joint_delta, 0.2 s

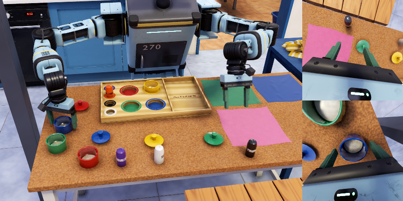R joints 117 72 -96 91 -91 82 -137, 502 -489 36, 1 0 -100, -41 -91 0, 98. L joints 125 37 -88 91 73 -80 55, 648 202 164, 43 0 -90, 0 -100 0, 69. Torso joints 367. Base. Camera 1542 -266 838, -82 12 -57, 15 99 0

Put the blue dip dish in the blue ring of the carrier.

R500500500500500500500495
